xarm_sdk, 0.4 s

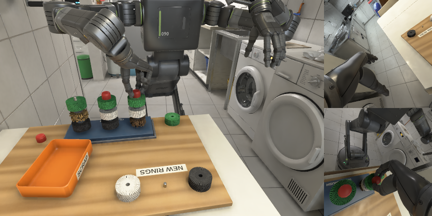R 465 -222 166, 0 0 -100, -70 72 0, 22, tips 15 29 124, 24 65 125, 5 66 125, -10 43 56, -22 42 51. L 481 184 259, 0 0 -100, -100 0 0, 96, tips 15 12 123, 21 -106 124, 4 -106 125, -13 -107 122, -28 -104 102. Base. Camera 1025 -252 421, -85 18 -49, 20 98 1
right.set_servo_cartesian([465.0, -221.8, 166.2, 179.9, -0.1, -135.9])
right.set_gripper_position(191)
right.move_thumb(14.6, 29.1, 123.8)
right.move_index(23.6, 65.1, 125.0)
right.move_middle(5.4, 66.2, 125.3)
right.move_ring(-9.8, 43.0, 56.0)
right.move_little(-21.7, 41.6, 50.6)
left.set_servo_cartesian([481.2, 184.3, 259.2, 179.9, 0.0, -90.0])
left.set_gripper_position(850)
left.move_thumb(15.1, 12.0, 123.1)
left.move_index(21.1, -105.7, 124.2)
left.move_middle(4.0, -106.2, 125.3)
left.move_ring(-12.5, -106.9, 121.5)
left.move_little(-28.1, -104.4, 102.2)
base.move(0.0, 0.0, 0.0)

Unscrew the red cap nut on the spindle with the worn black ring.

right.set_servo_cartesian([464.8, -221.8, 166.1, 180.0, 0.0, -188.3])
right.set_gripper_position(262)
right.move_thumb(15.4, 23.6, 123.7)
right.move_index(23.8, 71.2, 125.1)
right.move_middle(5.5, 71.4, 125.3)
right.move_ring(-9.9, 42.7, 57.0)
right.move_little(-21.3, 41.6, 50.5)
left.set_servo_cartesian([481.2, 183.7, 259.1, 180.0, 0.1, -90.0])
